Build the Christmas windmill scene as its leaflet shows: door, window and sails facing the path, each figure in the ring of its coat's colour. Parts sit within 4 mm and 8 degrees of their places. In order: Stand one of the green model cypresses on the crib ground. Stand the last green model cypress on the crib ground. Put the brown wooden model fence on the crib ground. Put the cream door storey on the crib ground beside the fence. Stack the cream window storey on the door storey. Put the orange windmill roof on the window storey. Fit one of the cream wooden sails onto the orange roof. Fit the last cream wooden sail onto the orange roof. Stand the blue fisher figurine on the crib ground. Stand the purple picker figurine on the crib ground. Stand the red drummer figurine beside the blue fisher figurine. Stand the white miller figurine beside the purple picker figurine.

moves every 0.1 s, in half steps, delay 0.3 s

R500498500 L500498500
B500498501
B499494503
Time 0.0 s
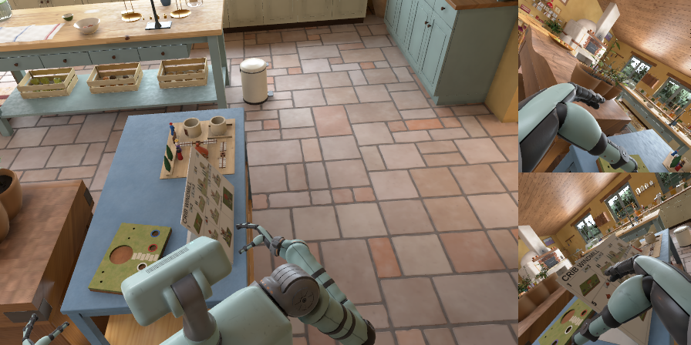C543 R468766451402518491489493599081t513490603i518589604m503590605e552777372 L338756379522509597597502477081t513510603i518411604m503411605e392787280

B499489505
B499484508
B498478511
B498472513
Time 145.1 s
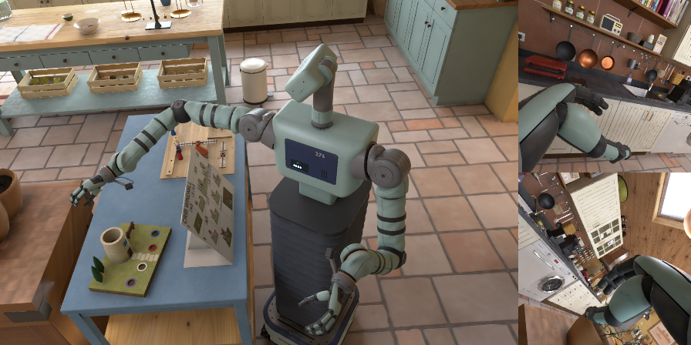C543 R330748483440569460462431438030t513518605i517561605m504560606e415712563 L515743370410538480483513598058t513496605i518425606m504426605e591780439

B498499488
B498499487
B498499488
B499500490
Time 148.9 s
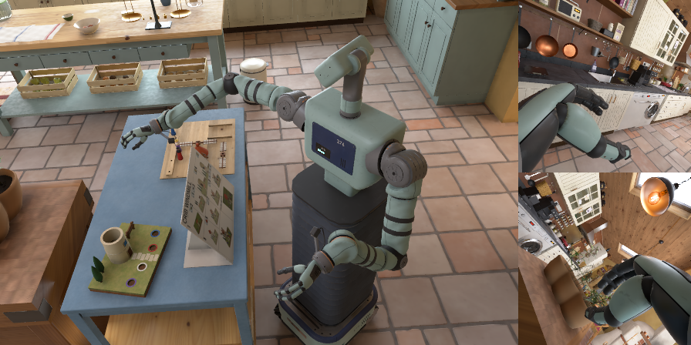C543 R355747556430569480446431452030t513518605i517561605m504560606e459712607 L498743394408538507513513598058t513496605i518425606m504426605e590780437

B503496465
B504495459
B504495453
B504494447
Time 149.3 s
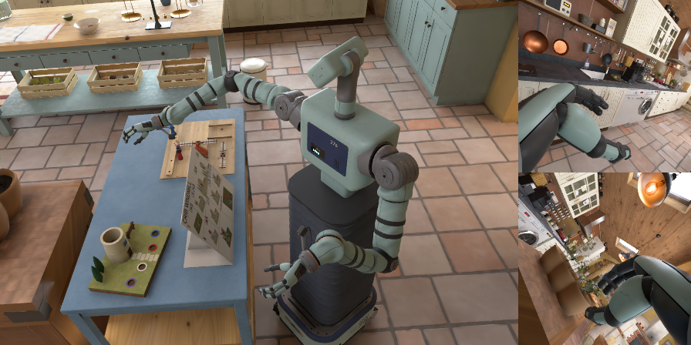C543 R356748573429569485442431457030t513518605i517561605m504560606e466711617 L486743400409538514521513597058t513496605i518425606m504426605e581780435

B505493441
B506493437
B506493432
B505492429
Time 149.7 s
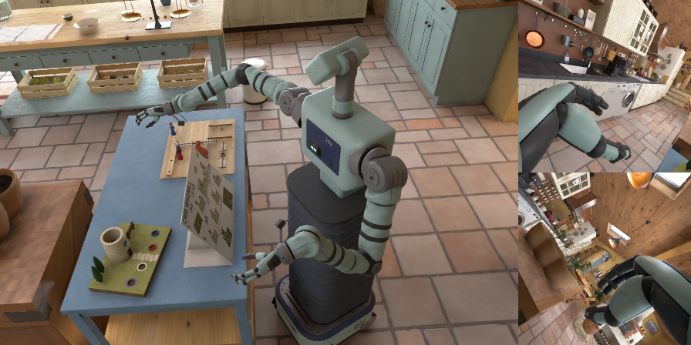C543 R362748599428569495437431464030t513518605i517561605m504560606e476712628 L468743411411538526533513594058t513496605i518425606m504426605e569780434

B506491426
B506491423
B506491420
B507491419
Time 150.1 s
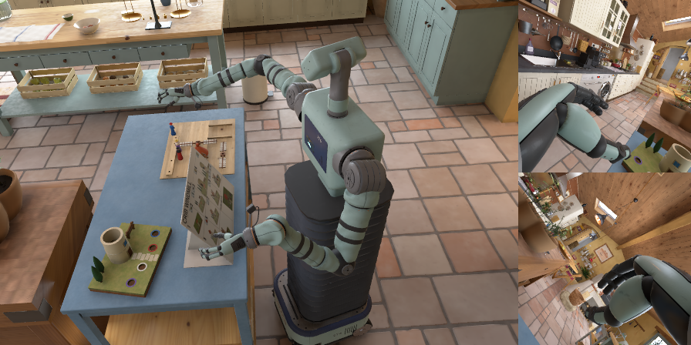C543 R383748645429569512430431480030t513518605i517561605m504560606e503712648 L442743437420538546554513583058t513496605i518425606m504426605e541780436

B507491419
B506490419
B506490419
B506491420
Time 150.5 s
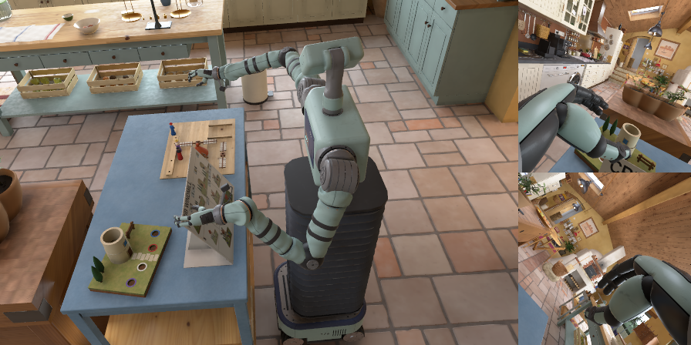C543 R411748682433569527427431496030t513518605i517561605m504560606e525712657 L423743466432538563571513569058t513496605i518425606m504426605e522780442

B506491422
B506491425
B506492428
B506492431
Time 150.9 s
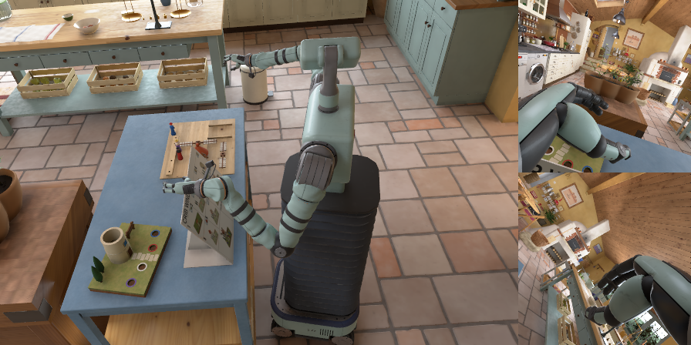C543 R452748716442569543429431515030t513518605i517561605m504560606e557712663 L410743504450538578586513549058t513496605i518425606m504426605e500780455

B506493435
B505493440
B504494445
B504495450
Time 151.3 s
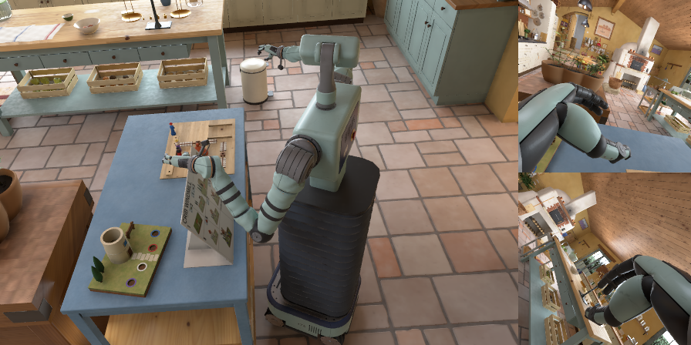C543 R496748737453569555434431530030t513518605i517561605m504560606e585712661 L406743539469538587595513528058t513496605i518425606m504426605e483780472

B504495457
B503495463
B502496469
B502498476
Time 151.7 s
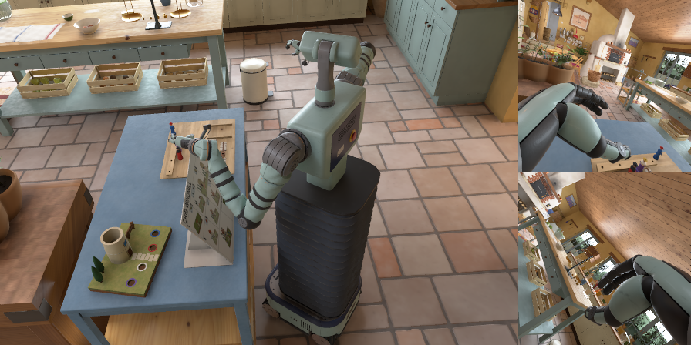C543 R535748746464569563441431542030t513518605i517561605m504560606e610711654 L410743569486538591599513510058t513496605i518425606m504426605e472780490

B502499483
B501499490
hold
hold
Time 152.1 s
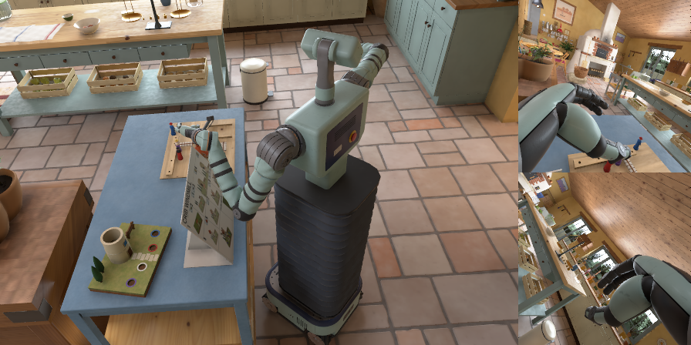C543 R553748748470569565445431547030t513518605i517561605m504560606e618712651 L413743582494539592599513502058t513496605i518425606m504426605e469780496

hold
R499502496
R497518492498498497500
R496546488493494490500
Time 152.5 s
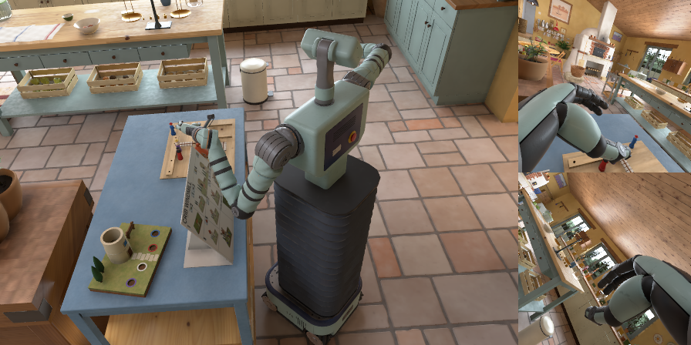C543 R556748748471569566446431548030t513518605i517561605m504560606e620712650 L414743585495538592599513500058t513496605i518425606m504426605e468780498

R496578481490492485500
R501610473486492480500
R509638464482494474500e493572493
R523662455478498469500e493588486
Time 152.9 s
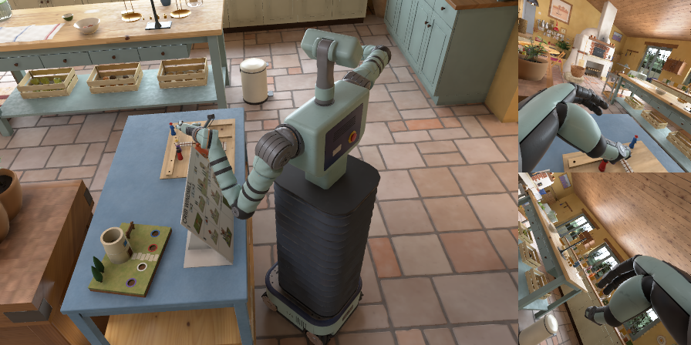C543 R556756746473573563441436549030t513518605i517561605m504560606e620718650 L414743585495538592599513500058t513496605i518425606m504426605e468780498

R541682443475502464500e492596474
R560692432473508458500e489598464
R578698419474514452500e489600452
R595692405478520450500e489600442
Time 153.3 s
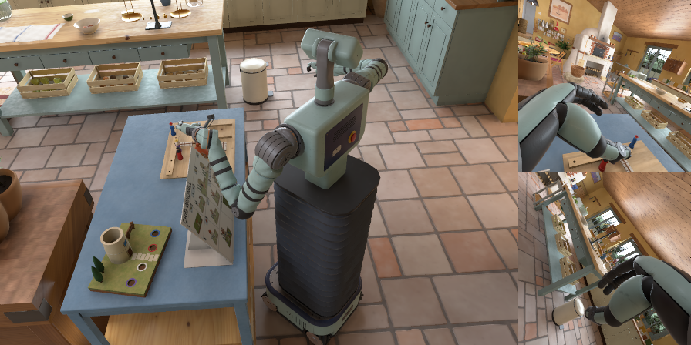C543 R559791737488586550428458555030t513518605i517561605m504560606e618736646 L414743585495538592599513500058t513496605i518425606m504426605e468780498

R607678395481524448500e490596432
R615656385485526447500e489586425
R613632378489526449500e487576421
R605606377495524450500e484564421
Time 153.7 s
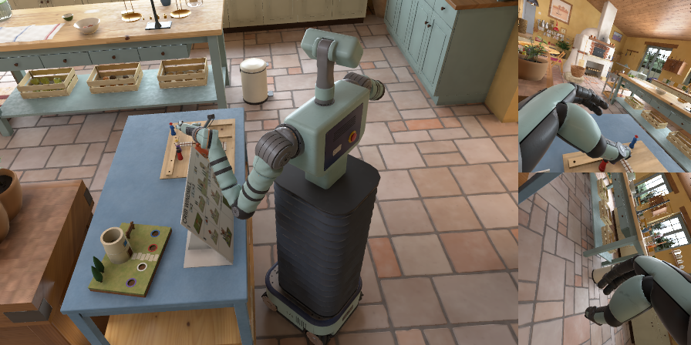C543 R576831721520592533426492566030t513518605i517561605m504560606e616753638 L414743585495538592599513500058t513496605i518425606m504426605e468780498

R592580383498520455500e485554425
R575556397500516461500e488542433
R557538414503512469500
R541524436503506476500
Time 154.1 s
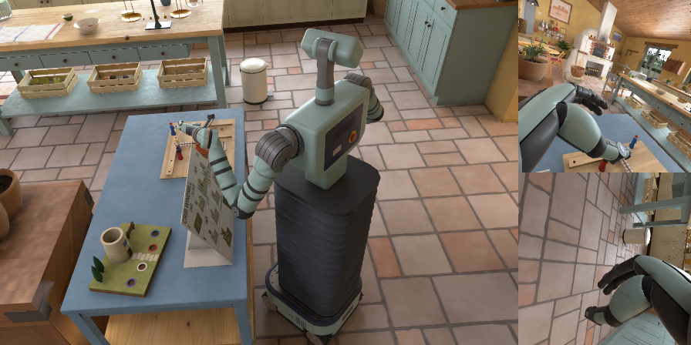C543 R602861694558579518443524578030t513518605i517561605m504560606e614769621 L414743585495538592599513500058t513496605i518425606m504426605e468780498

R523512460501504484500
R509504482
R501498494
hold
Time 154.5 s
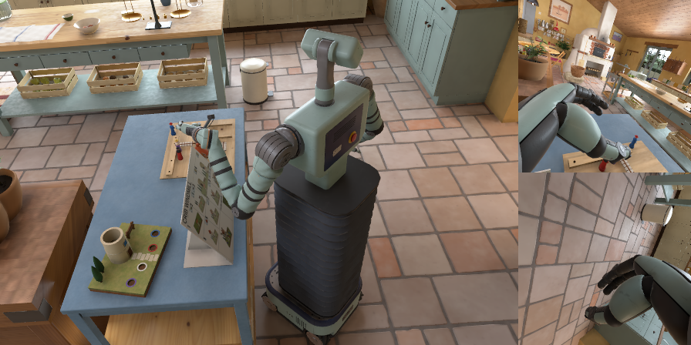C543 R617871673577562512458536583030t513518605i517561605m504560606e611777607 L414743584495538592599513500058t513496605i518425606m504426605e468780498

hold
hold
hold
hold
R502498499
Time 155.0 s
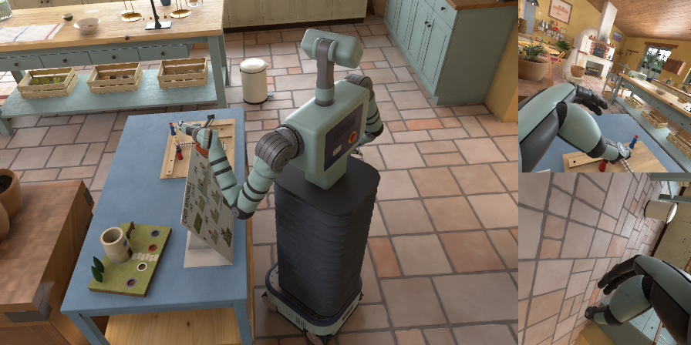C543 R618872672578561511459536584030t513518605i517561605m504560606e611777607 L414743584495538592599513500058t513496605i518425606m504426605e468780498

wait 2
R500496500
E508500
E527500
E555500
E585500
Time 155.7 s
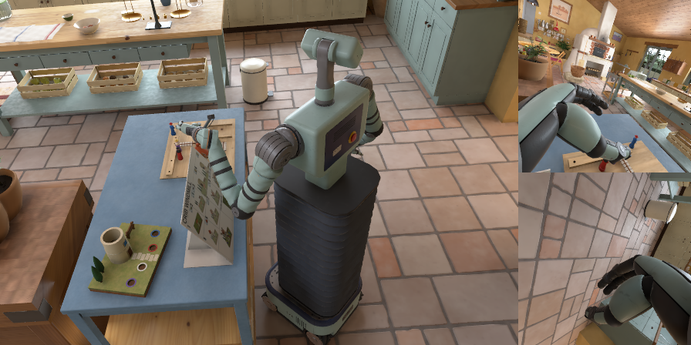C543 R618872672578561511459536584030t513518605i517561605m504560606e611777607 L414743584495538592599513500058t513496605i518425606m504426605e468780498

E613500
E635500
E650500
E657500
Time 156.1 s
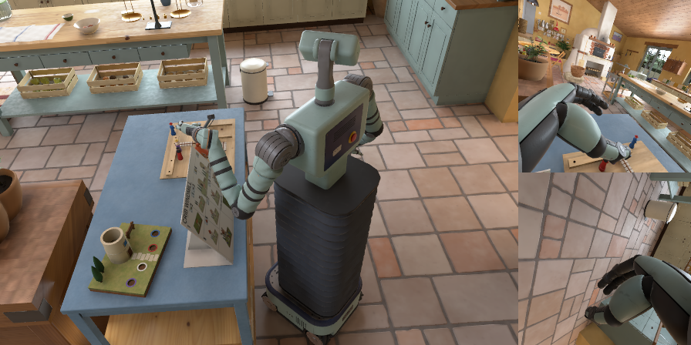C543 R618872672578561511459536584030t513518605i517561605m504560606e611777607 L414743584495538592599513500058t513496605i518425606m504426605e468780498

E655500
E645500
E627500
E602500
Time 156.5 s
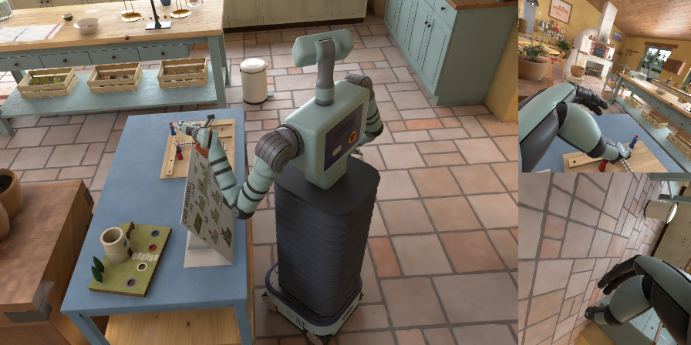C543 R618872672578561511459536584030t513518605i517561605m504560606e611777607 L414743584495538592599513500058t513496605i518425606m504426605e468780498

E571500
hold
hold
hold
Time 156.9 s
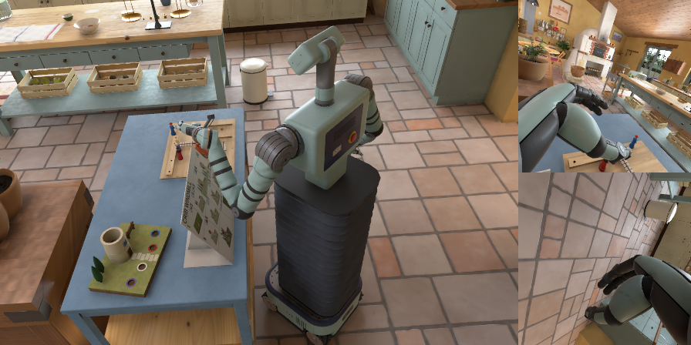C543 R618872672578561511459536584030t513518605i517561605m504560606e611777607 L414743584495538592599513500058t513496605i518425606m504426605e468780498

hold
hold
hold
hold
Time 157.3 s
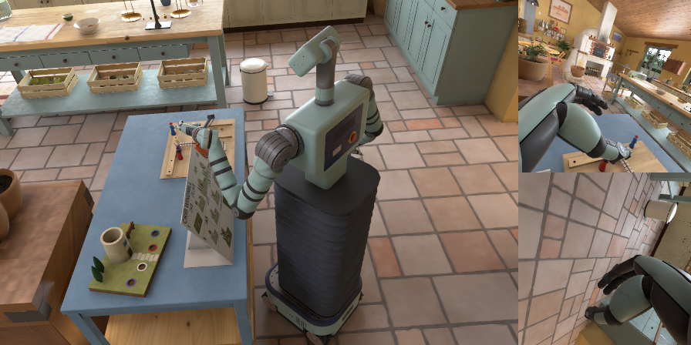C543 R618872672578561511459536584030t513518605i517561605m504560606e611777607 L414743584495538592599513500058t513496605i518425606m504426605e468780498

L495504511494500502500t500498500i500502500m500502500
L491514526488500504500t500494500i500503500
L486526539480498507500t500499500i500501500
L484538550473498510500t500497500i500504500m500504500
L485544552468498510500t500498500
L485546548467496509500m500504500
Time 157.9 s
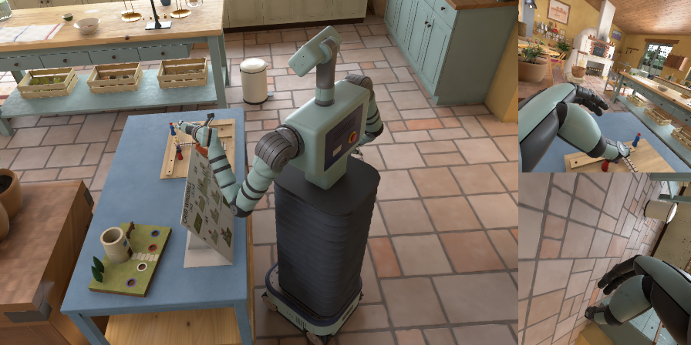C543 R618872672578561511459536584030t513518605i517561605m504560606e611777607 L412747590493546588599516499053t513493605i518427606m504427605e466779502

L485544545467498509500t500497500i500503500
L488544542465498510500t500494500i500504500m500502500
L490544539465500510500t500500499i500501500m500502500e481480535
L490544539465502510500t500499500i500501500m500501500e479478532
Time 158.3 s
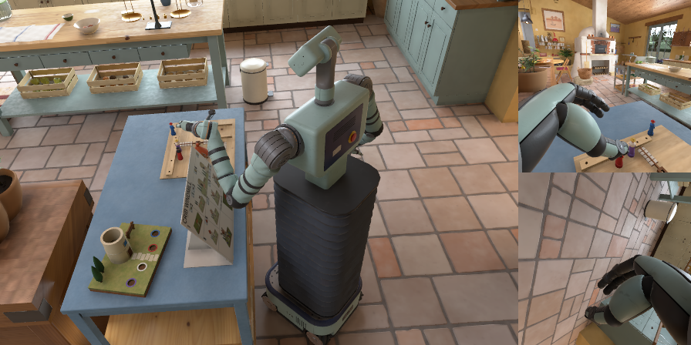C543 R618872672578561511459537584030t513518605i517561605m504560606e611777607 L408757600489564576598521497048t513492605i518430606m504431605e463777509

L492544537466502511500t500490499i500508499m500505500
L494544536468504510500t500498500i500503500m500502500
L495544538467506509500t500495499i500504499m500503499
L496546540468508510500t500501500i500499500m500501500
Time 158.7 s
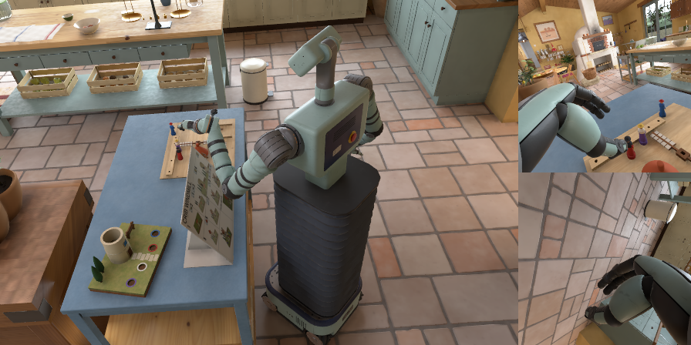C543 R618872672578561511459537584030t513518605i517561605m504560606e611777607 L406770610482582554595529488042t513488605i518434606m504433605e459771519

L500552542468508510500e483468539
L503556542468508510500e477460541
L504558541471510511500e489462547
L508558539474508511500e504468551
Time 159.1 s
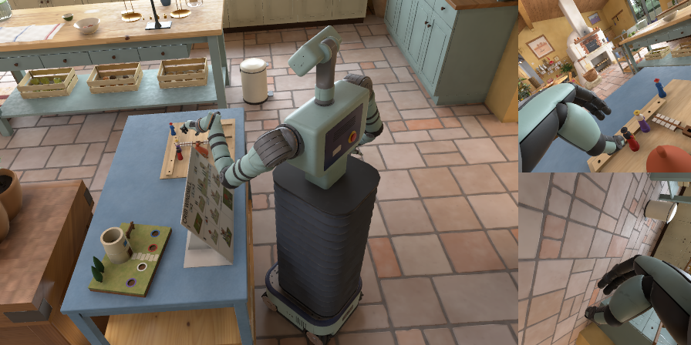C543 R618872672578561511459537584030t513518605i517561605m504560606e611777607 L405782619477592532592531476035t513484604i518437605m504436605e456765528

L507548527481506508500
L505534514489504505500
L505516504
hold
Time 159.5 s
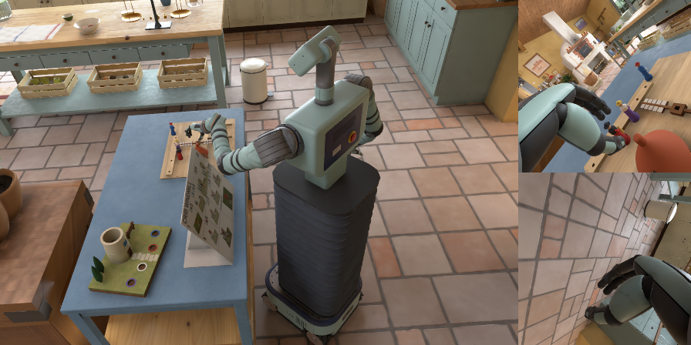C543 R618872672578561511459537584030t513518605i517561605m504560606e612777607 L405795627471594515587533464036t513485604i518436605m504436605e455758539

hold
hold
hold
hold
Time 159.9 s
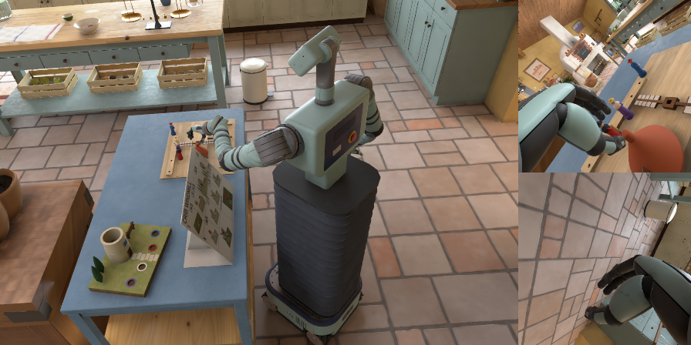C543 R618872672578561511459536584030t513518605i517561605m504560606e612777607 L406798628470594513587533463036t513485604i518436605m504436605e456758540

L502496499
L503496500
hold
hold
hold
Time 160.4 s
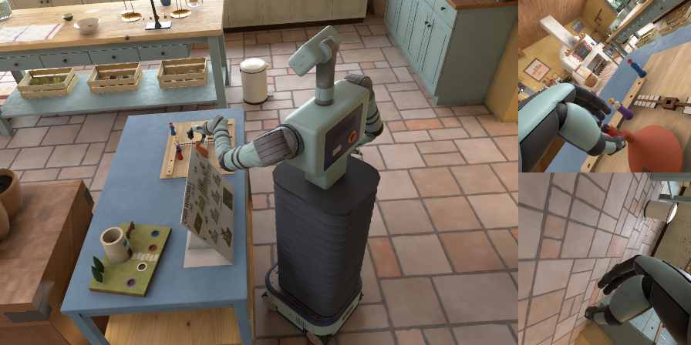C543 R618872672578561511459537584030t513518605i517561605m504560606e612777607 L406798628470594513587533463036t513485604i518436605m504436605e456758540

Le494492502
Le480482499
Le470474499
Le468470500
Le471466504
